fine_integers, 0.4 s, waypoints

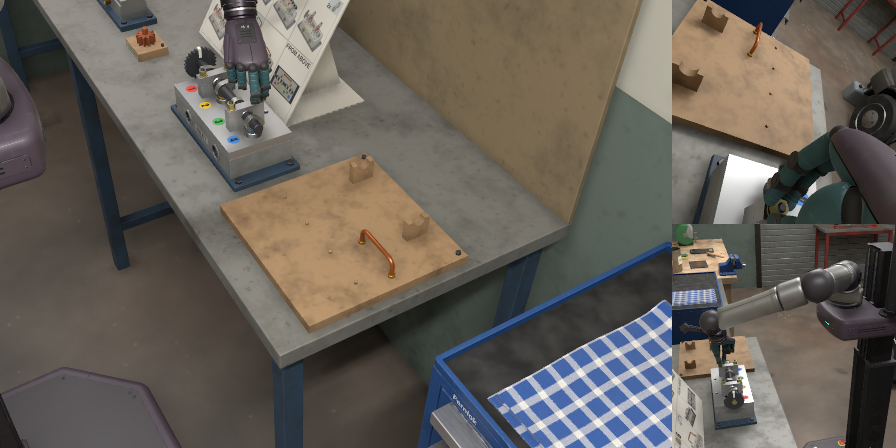R 555 53 118, 2 1 -100, -33 -94 -1, 3, tips 12 36 124, 24 52 124, 6 57 125, -10 43 56, -22 42 51. Base. Camera -12 -1066 971, 41 60 -69, 84 -53 3
55518,5341,11763,-30878,5245,-233,344,1207,3616,12446,2363,5206,12401,566,5715,12505,-1038,4312,5572,-2192,4154,5113,0,0,0

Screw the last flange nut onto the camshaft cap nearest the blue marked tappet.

55364,5180,11892,-27691,14981,9,593,1209,3328,12448,2371,5461,12375,572,5851,12524,-1060,4345,5544,-2120,4066,5195,1,12,1
